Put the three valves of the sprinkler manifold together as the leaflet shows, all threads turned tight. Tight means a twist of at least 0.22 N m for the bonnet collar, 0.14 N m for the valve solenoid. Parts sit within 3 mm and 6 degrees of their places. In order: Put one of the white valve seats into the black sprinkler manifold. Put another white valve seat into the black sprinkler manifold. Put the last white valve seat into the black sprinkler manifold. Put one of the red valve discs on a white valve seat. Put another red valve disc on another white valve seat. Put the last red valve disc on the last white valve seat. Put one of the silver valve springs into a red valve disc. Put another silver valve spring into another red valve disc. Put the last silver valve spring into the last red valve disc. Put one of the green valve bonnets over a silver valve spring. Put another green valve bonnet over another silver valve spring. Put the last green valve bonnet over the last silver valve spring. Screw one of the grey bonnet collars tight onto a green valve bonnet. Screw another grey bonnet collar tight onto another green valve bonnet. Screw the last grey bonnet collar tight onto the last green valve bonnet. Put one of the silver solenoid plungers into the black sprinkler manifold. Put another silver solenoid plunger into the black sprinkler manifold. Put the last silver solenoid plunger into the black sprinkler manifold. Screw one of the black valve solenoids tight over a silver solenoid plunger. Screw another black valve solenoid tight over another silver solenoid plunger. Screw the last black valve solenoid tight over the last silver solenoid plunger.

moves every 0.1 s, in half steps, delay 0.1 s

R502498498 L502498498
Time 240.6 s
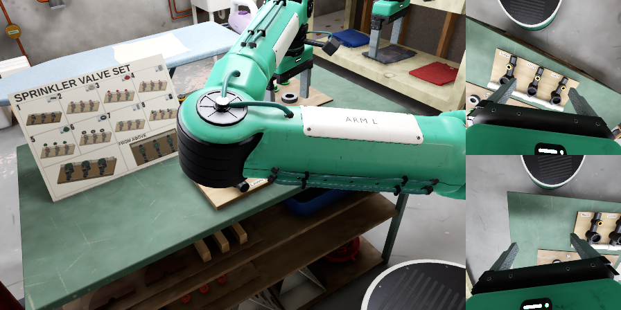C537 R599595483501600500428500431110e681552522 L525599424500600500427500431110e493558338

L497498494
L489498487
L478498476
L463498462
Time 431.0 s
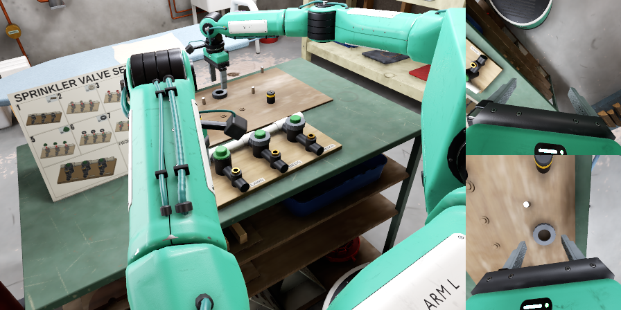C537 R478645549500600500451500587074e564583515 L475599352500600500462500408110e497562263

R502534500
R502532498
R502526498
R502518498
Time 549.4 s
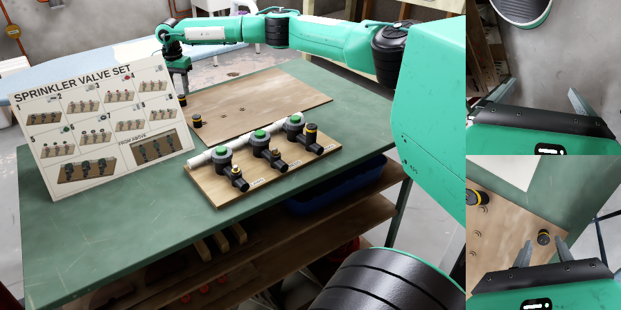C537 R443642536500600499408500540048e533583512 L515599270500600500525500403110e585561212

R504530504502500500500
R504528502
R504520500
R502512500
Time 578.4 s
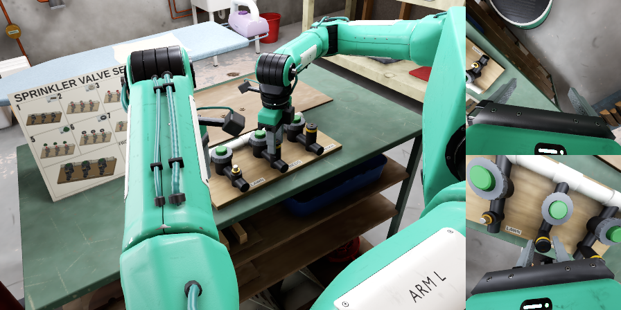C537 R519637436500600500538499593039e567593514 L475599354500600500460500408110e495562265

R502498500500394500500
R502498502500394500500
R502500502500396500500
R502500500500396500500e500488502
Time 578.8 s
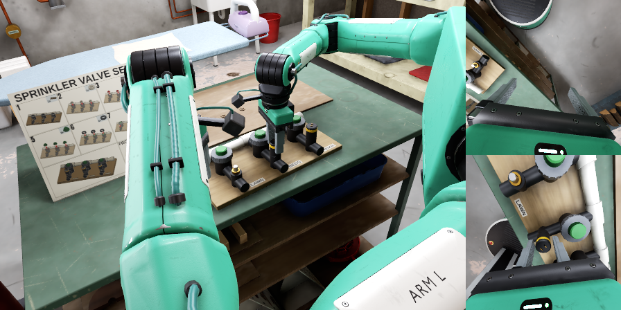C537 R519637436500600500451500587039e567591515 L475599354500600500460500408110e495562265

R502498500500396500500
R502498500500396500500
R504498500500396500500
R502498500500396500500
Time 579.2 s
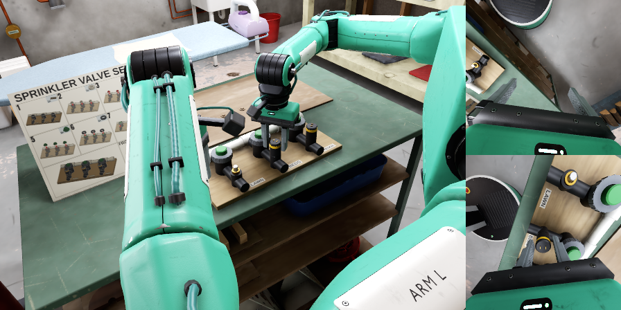C537 R519637436501600500406500535039e567589515 L475599354500600500460500408110e495561265

R502498500500396502500
R502498500500396502500
R502498500502396500500e498486502
R502500500502394500500
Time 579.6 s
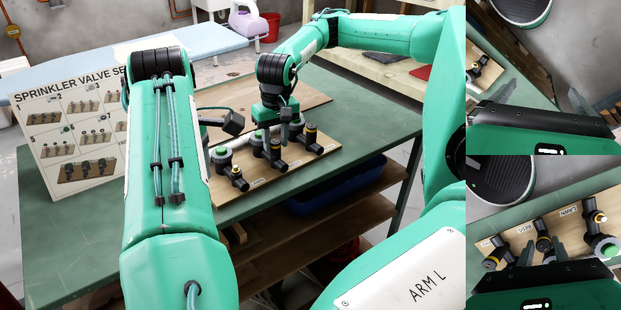C537 R519637436500600500409500458039e567587515 L475599354500600500460500408110e495561265

R502498500500396500500
R502498502500400500500
R502498502500418500500
R502498500500440500500
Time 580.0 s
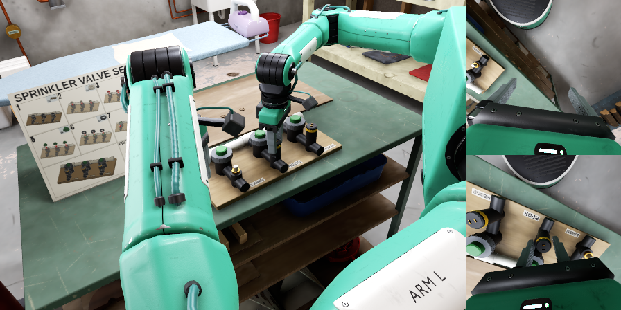C537 R519637436500600500473500404039e567585516 L475599354500600500460500408110e495561265

R502498500502468500500
hold
hold
R502500500500500500482
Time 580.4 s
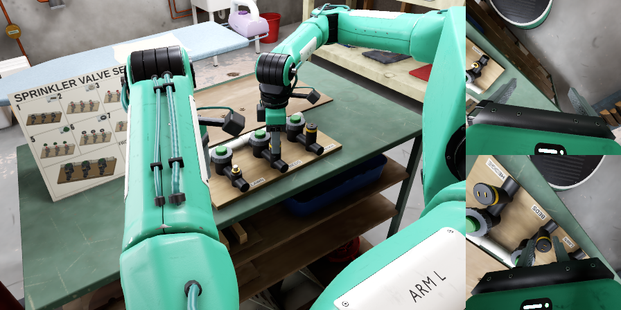C537 R519637436500600500493500400039e567584516 L475599354500600500460500408110e495561265

hold
hold
hold
hold
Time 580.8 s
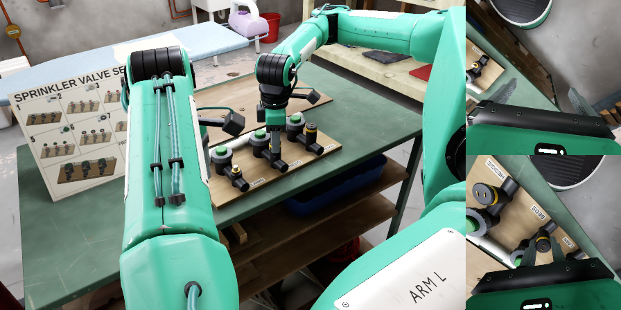C537 R519637436500600500494500400029e567584515 L475599354500600500460500408110e495561265

hold
R504498502500522500500
R504498502500548500500
R504498502498572500500
R502498502498592500500e500504498
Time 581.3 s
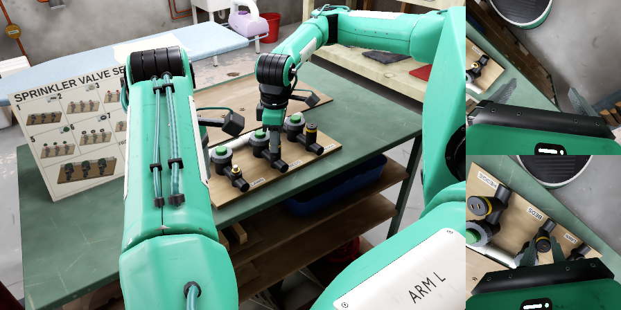C537 R519637436500600500462500407029e567585515 L474599354500600500460500408110e495562265

R502498500498600500500
R502498500498602500500
R502498500498602500500
R502498500500602502500
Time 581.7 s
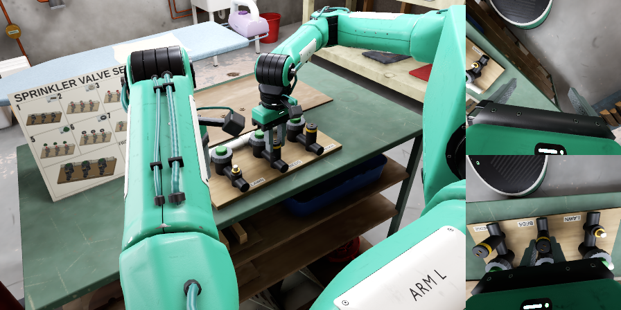C537 R519637436501600500413501451029e567586515 L475599354500600500460500408110e495561265

R502498500500602502500
R502498500498600502500e502508500
R502498500498600502500
R502498500500600502500
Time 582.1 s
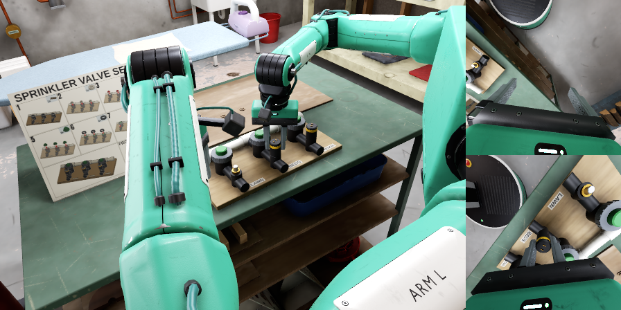C537 R519637436501600500403501526029e567588515 L475599354500600500460500408110e495561265

R502498502500602502500
R502498502500602502500
R502498502500602502500e500508498
R502498502500600502500
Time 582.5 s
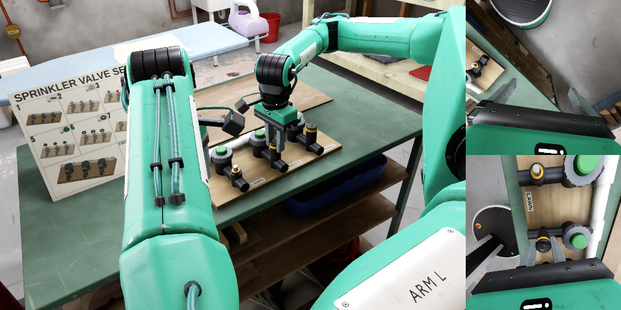C537 R519637436500600500457500590029e567591515 L475599354500600500460500408110e495561265

R502498502500602500500
R502498502500602500500
R502498502500600502500
R502498502500598500500e500508498
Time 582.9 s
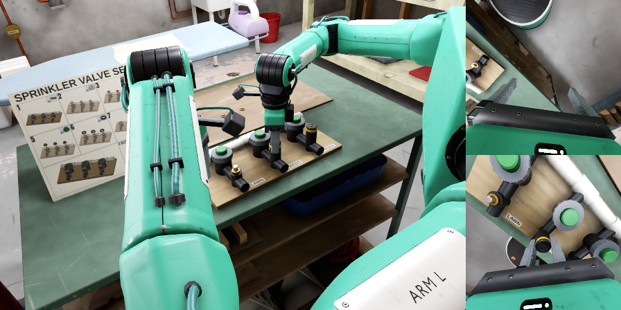C537 R519637436500600500532500595029e568594514 L475599354500600500460500408110e495561265

R502498502500580500500
R502498502500560500500
R502498502500544500500
R502498502500536502500
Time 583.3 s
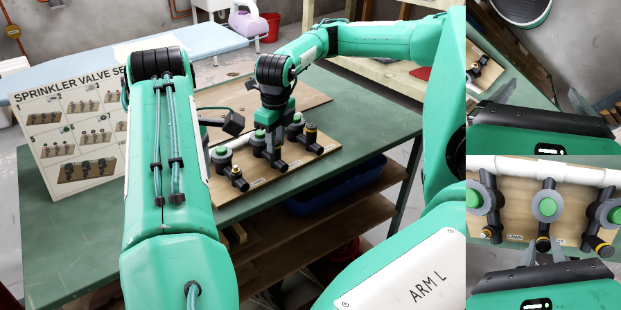C537 R519637436501600500571499571029e567595514 L475599354500600500460500408110e495561265

R502498502500534502500
R502498502500532500500
R502498502500532500500
R502498502500534500500
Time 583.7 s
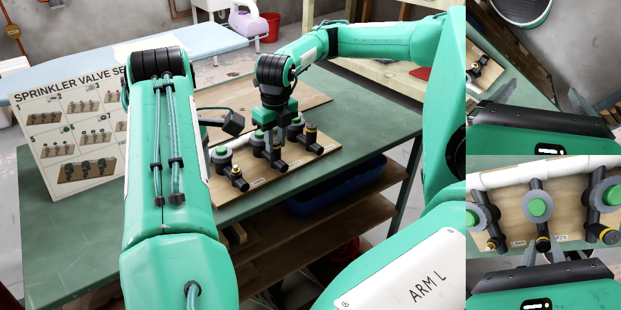C537 R519637436500600500587500549029e568596514 L475599354500600500460500408110e495561265

R504498502500534500500
R504498500500532500500
R502498500500520500500
hold
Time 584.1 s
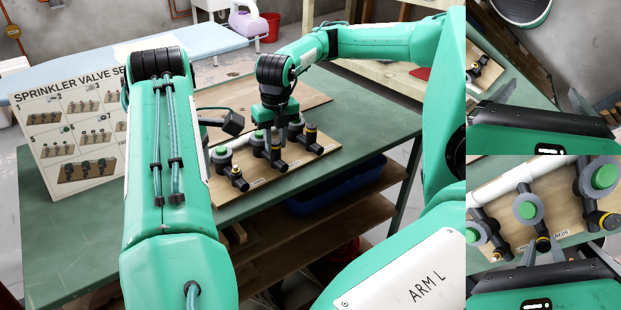C537 R519637436500600500595500531029e568597514 L475599354500600500460500408110e495561265

hold
R502498502500502500516
hold
hold
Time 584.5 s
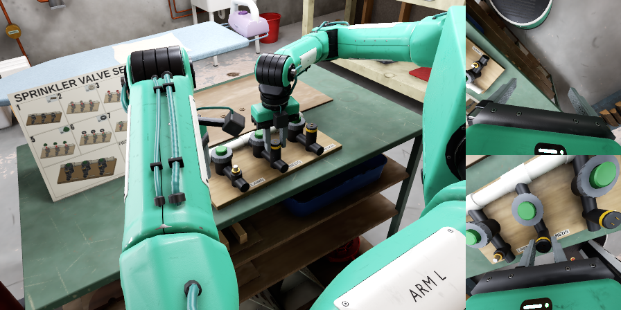C537 R519637436500600500596499529045e568597514 L475599354500600500460500408110e495561265

hold
R504498500500498500500
R504488500500492500500
R500476500500484502500
R493460507500470502500e496472504
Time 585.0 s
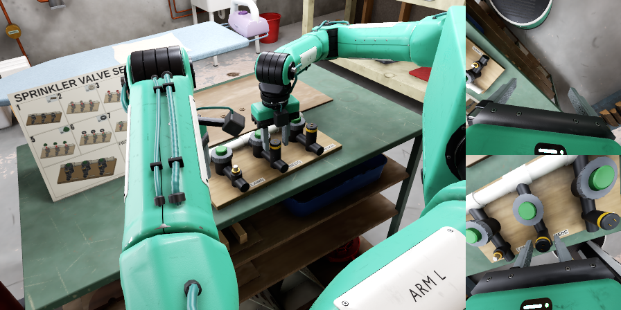C537 R519635436500600500594500535045e567595514 L475599354500600500460500408110e495561265

R484450519500456500500e497450510
R469452535500444500500e501450510
R455462550500436500500e507466511
R442480563500434500500
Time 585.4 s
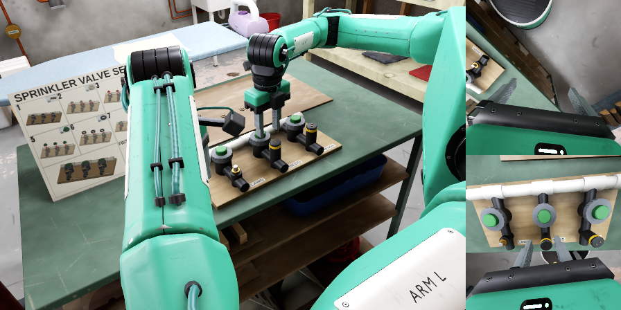C537 R513626442500600500576500565045e567588515 L475599354500600500460500408110e495562265

R435494570500434500503
R431500572502434500500
R433502572502434502500
R433502572500432502500
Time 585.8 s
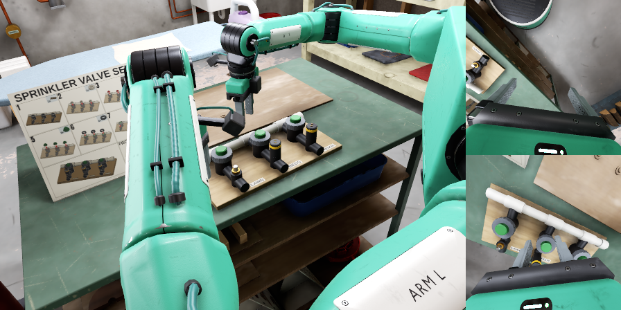C537 R499625457501600500535500593048e568584517 L475599354500600500460500408110e495561265

R433502570500434502500
R438502562502440502500
R449502555502450502500
R464500539502464502500
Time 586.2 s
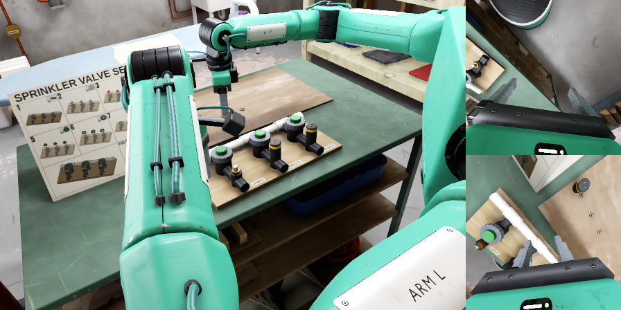C537 R485626472501600500489500599048e566583515 L475599354500600500460500408110e495561265

R480500524502478502500
R491500511502488502500
hold
R502498498500500500500
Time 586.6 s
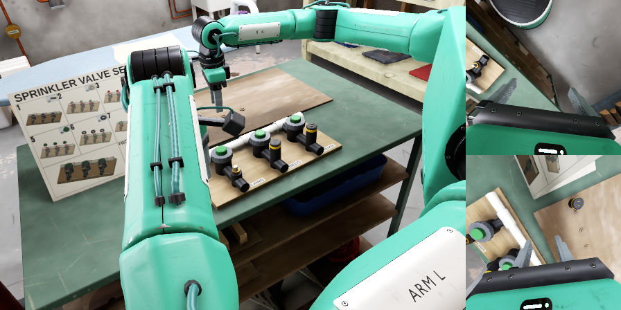C537 R480626477500600500474500597048e565582514 L475599354500600500460500408110e495561265

hold
R502498500
R502498504500494500500
R503498508500484498500
R505500515502468498500
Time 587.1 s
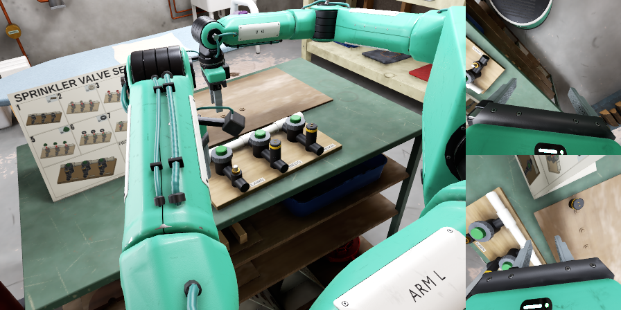C537 R480626477500600500472500596048e565582514 L475599354500600500460500408110e495561265

R506502519502454496500
R508502525503442494500
R505500529505436494500
R505500531506434497500
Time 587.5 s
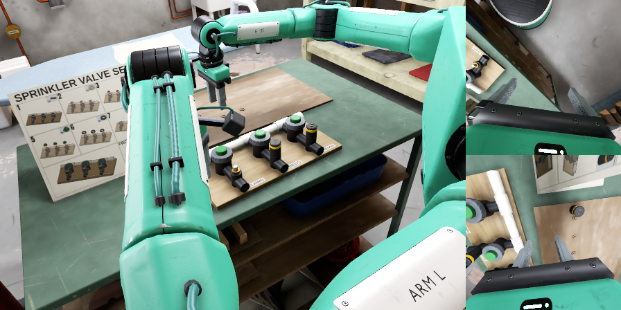C537 R481627482504600503438500578048e565581515 L475599354500600500460500408110e495561265

R503502530506432497500
R499502530506432497500
R493504527506432497500
R489504527506432499500
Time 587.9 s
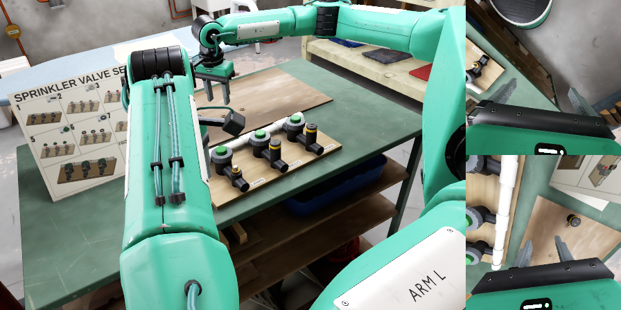C537 R481627487504600508410500543048e566579515 L475599354500600500460500408110e495561265

R486504525508432499500
R484506521508432501500
R480506518508432501500
R476504518508432501500
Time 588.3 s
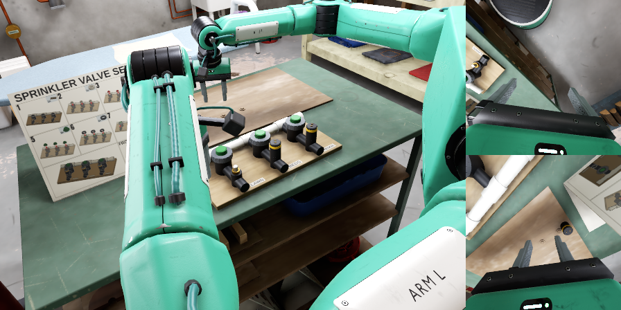C537 R478629493499599514400500492048e566578516 L475599354500600500460500408110e495561265

R475504514508432503500
R475506512506430505500
R475508512506432505500
R477510512506432505500
